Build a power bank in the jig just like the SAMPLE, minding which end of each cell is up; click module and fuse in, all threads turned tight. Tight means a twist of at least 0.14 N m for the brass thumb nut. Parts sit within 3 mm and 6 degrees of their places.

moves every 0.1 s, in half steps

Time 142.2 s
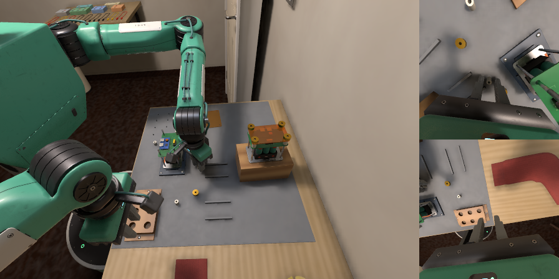C548 R451607287500600500500500400024e395545213 L480644348501600499434501575025e476569439

hold
L498498501
L498498501500500500475
hold
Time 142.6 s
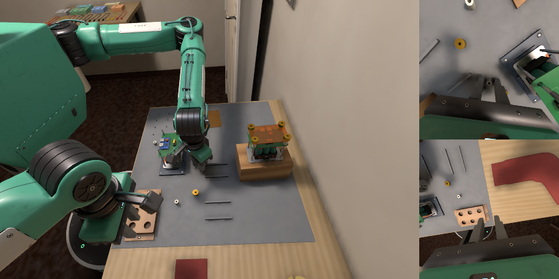C548 R451607287500600500500500400024e395545213 L480644348500600500433501575017e476569439

hold
hold
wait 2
L498480501500498500500e501482502
L497456503500494500500
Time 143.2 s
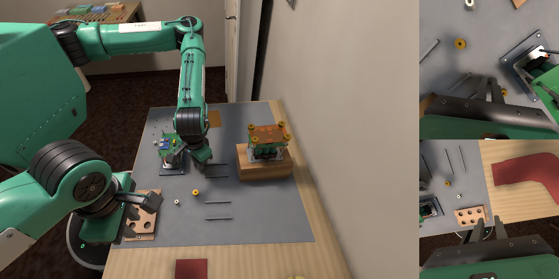C548 R451607287500600500500500400024e395545213 L480643348500600499433501574010e476568439

L489430509500484500500
L480412516500474500500
L467410526500470500500
L457418535500470500500
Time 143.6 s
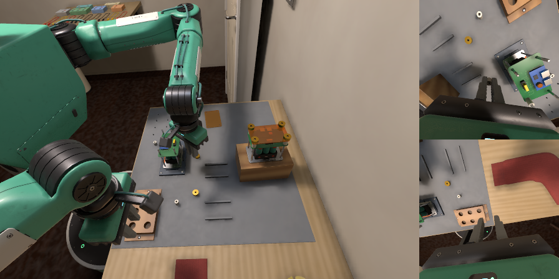C548 R451607287500600500500500400024e394546213 L476626351501600499421501562010e475559444

L446430544500472500500e487462544
L437440549501472502500e485464548
L429452555500470503500e481472549
L426468558501470502500e480484552
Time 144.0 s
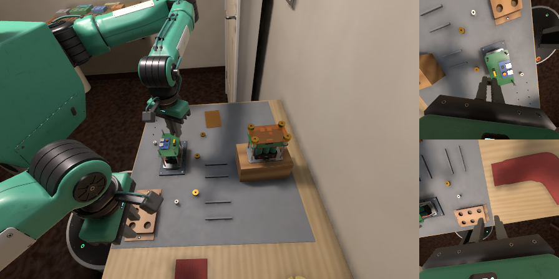C548 R451607287500600500500500400024e395545213 L463613362501600499410502543010e471551455

L427488556501472502500e481494544
L437508549501476502500e485502538
L460520530501484502500
L484524513
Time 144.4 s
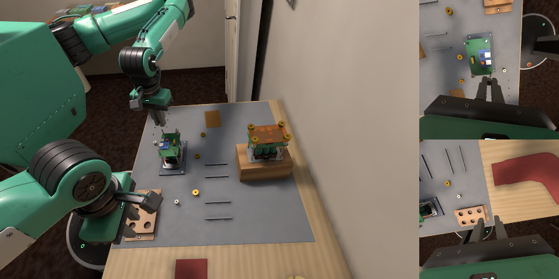C548 R451607287500600500500500400024e395545213 L451613372501600500404501526010e468551463

L497516503
hold
L497500500
hold
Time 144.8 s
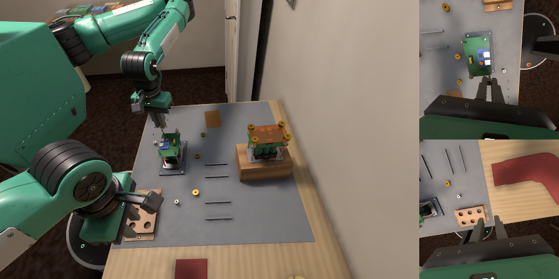C548 R451607287500600500500500400024e395545213 L450615372501600500403501526010e468552463

hold
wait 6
L498500501
L497504500
L499508498497498500500
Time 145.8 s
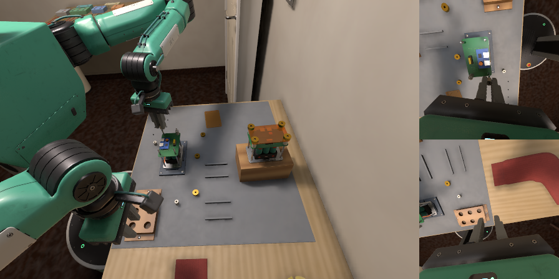C548 R451607287500600500500500400024e395545213 L450616372501600500403501526010e468553463

L500510500
L498510501500500500500
L497510503
L498510501
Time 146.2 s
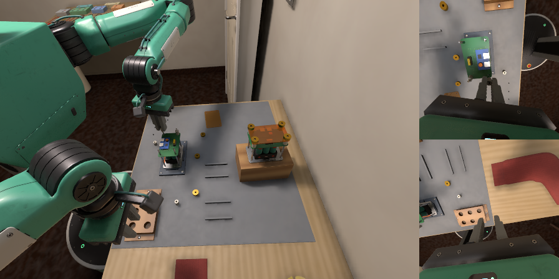C548 R451607287500600500500500400024e395545213 L450619372501600499403501526010e468554463

L498508501
L498508501
L497508500
L497508500
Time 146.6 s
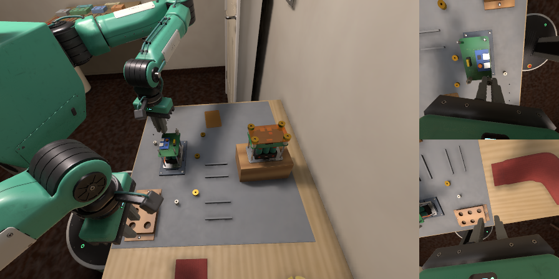C548 R451607287500600500500500400024e395545213 L450621371501600499403501526010e469556463

L498510501
L498510501
L498508501
L498508501
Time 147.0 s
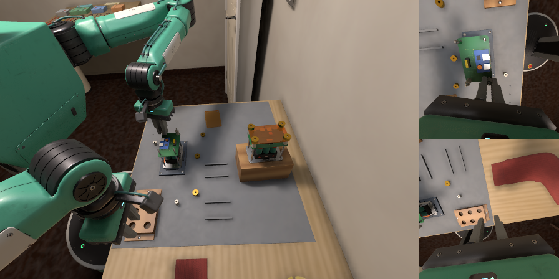C548 R451607287500600500500500400024e395545213 L450623372501600499403501526010e469557462

L498510501
L498508501
hold
hold
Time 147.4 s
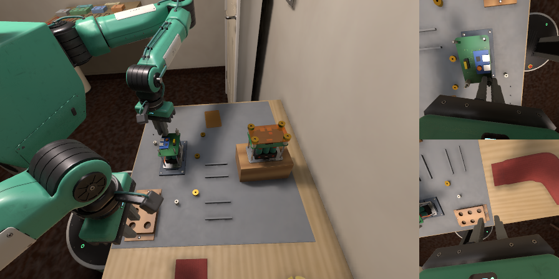C548 R451607287500600500500500400024e395545213 L450625372501600499403501526010e469558462

R504486515500498500500 L498500501500500500510
R512478534500496500500
R525494562500492500500
R534518583500488500500 L498496501
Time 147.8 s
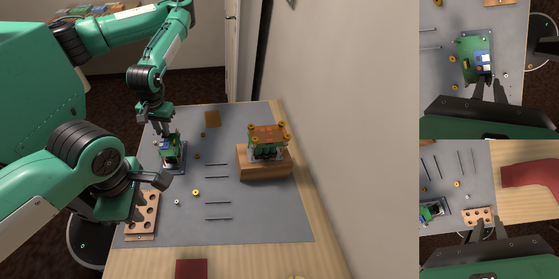C548 R455606297499600500505500400024e402543218 L450625372501600499403501525020e469558462

R535544587500488500500e582510560 L498480501
R530562578500488500500 L498462501
R523576564502488499500 L502440506e492466509
R519588549500488497500 L513428516e484456521
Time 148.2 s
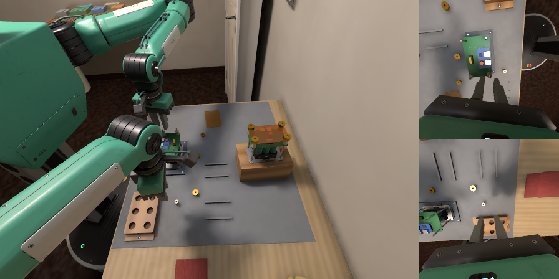C548 R462621312499600500514500401024e418548230 L451615373501600499403501526020e468554464

R512592534500488497500 L532432533e473466546
R506590521500490500500 L547444552e464486560
R502568509500494500500 L557458564e459500567
R500542503 L563470568e458504562
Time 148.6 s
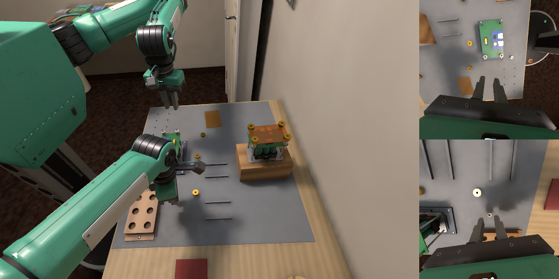C548 R464638316499600500520500402024e424557236 L462604384500600499403501526020e460549476

R499518498 L564482569e459506554
L564492569
L561504566
L552514558
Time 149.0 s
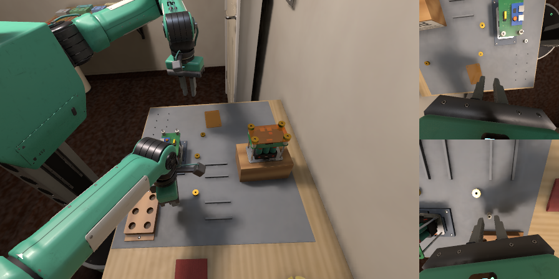C548 R464639316499600500520500402024e425559236 L477604399500600499403500526020e451552488

L534520539
L517520517
L504512505503500500500
hold
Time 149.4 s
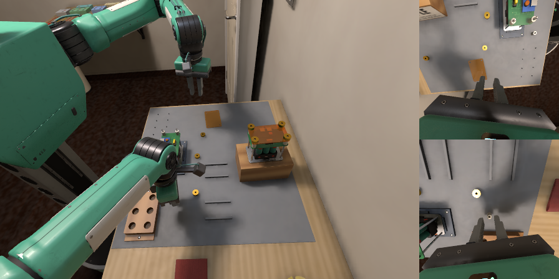C548 R464639316499600500520500402024e425559236 L480607403500600500403500526020e449554491

hold
hold
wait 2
R497498497 L496496495
hold
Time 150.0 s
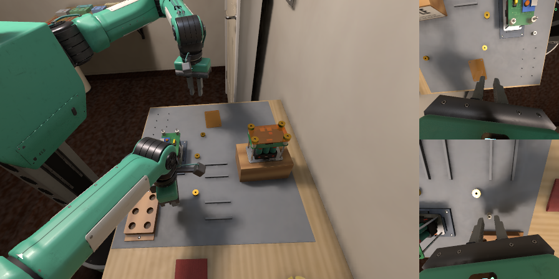C548 R464639316499600500520500402024e424559236 L480607403500600500403500526020e449554491

hold
hold
R499516498
R499532498
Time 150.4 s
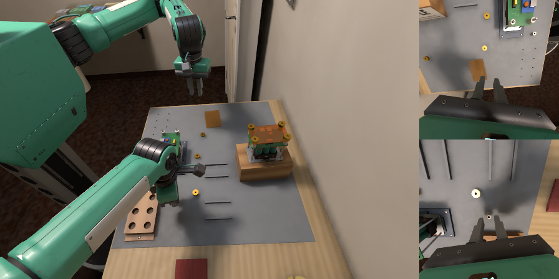C548 R464639316499600500520500402024e425560236 L480607403500600500403500526020e449554491

R499530498
R499520498
hold
hold
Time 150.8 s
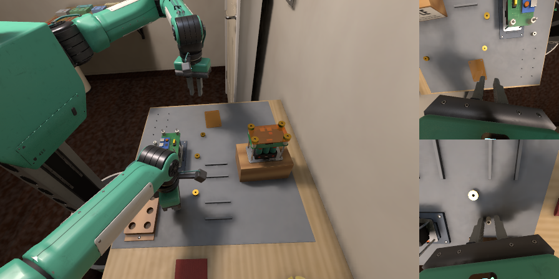C548 R464646316499600500520500402024e425563236 L480607403500600500403500526020e449554491

R499498498502498499476
hold
R497498500500500500500
hold
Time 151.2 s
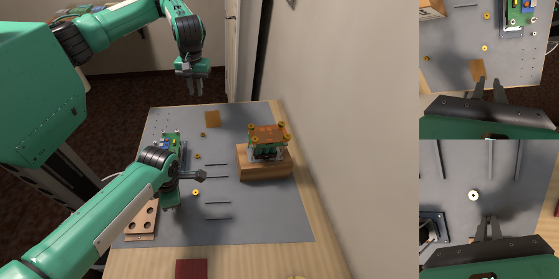C548 R464646316499600500521500402010e425563236 L480607403500600500403500526020e449554491

hold
hold
R499482498500496500500
R498460501500492500500
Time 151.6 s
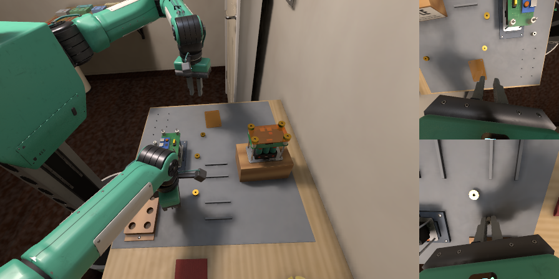C548 R464644316499600500522500402010e425562236 L480607403500600500403500526020e449554491

R495440507500480500500
R492428512500470500500
R488424523500466500500
R484426534500464500500e510458518
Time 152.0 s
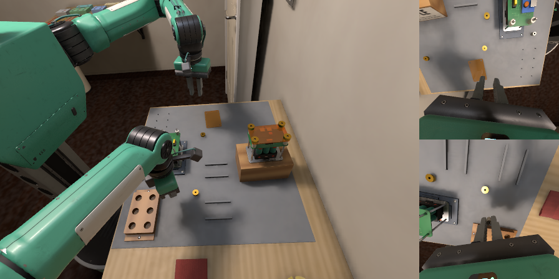C548 R463630319500600500541500409010e425554237 L480607403500600500403500526020e449554491

R480434542500464500500
R476440550500466500500
R474448557500466500500
R474456563500464500500
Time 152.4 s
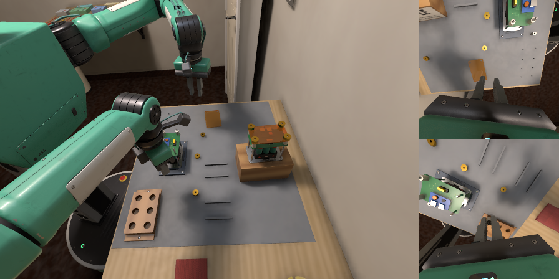C548 R458617330500600500564500423010e428547243 L480607403500600500403500526020e449554491

R471466565500464500500
R469476569500466500500
R471494565500468500500
R474510557500470500500
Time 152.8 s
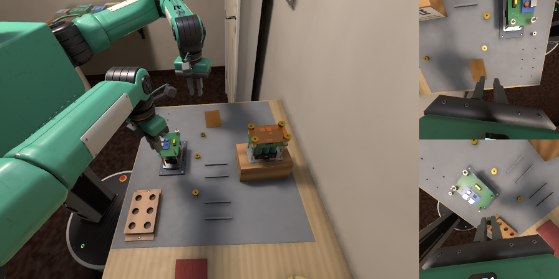C548 R453612343500600499580500440010e435544255 L480607403500600500403500526020e449554491

R484520534501480502500
R493524511503492500500
R497516500502498499500
hold
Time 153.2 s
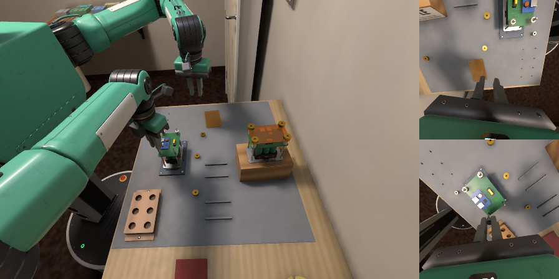C548 R450616349499600500587501451010e437547259 L480607403500600500403500526020e449554491

hold
hold
hold
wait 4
R496500498
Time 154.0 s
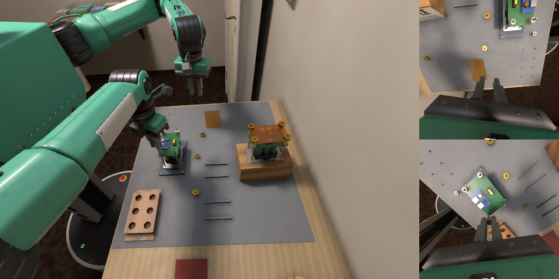C548 R450616349500600500587500451010e437547259 L480607403500600500403500526020e449554491

R496504498
R496508498
R497510500
R499510498
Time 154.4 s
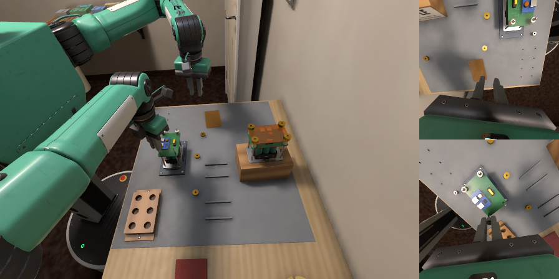C548 R450618349500600500587500451010e437548259 L480607403500600500403500526020e449554491

R499510498502500499500
R496510498
R496508498
R499508498
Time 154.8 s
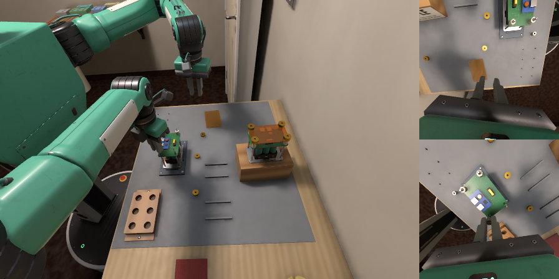C548 R450621349500600500587500451010e438550258 L480607403500600500403500526020e449554491

R499510498
R497510500
R497508500e502500506
R497508500
